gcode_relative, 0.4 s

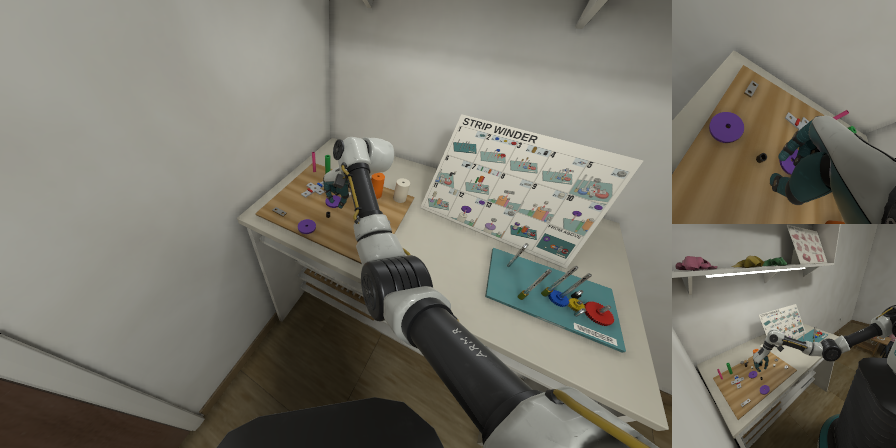R 687 -98 74, 0 0 -100, 76 65 0, 9, tips 15 30 124, 15 64 126, 6 43 74, -10 40 66, -21 39 60. Base. Head -8 43. Camera 107 -11 597, 68 -10 -73, -14 -99 1

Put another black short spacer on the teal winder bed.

G91 G1 X-4.9 Y-3.8 Z3.3 A0.2 B-0.3 C0.0 S8.9
M100 (base) 7.2 10.1 1.6
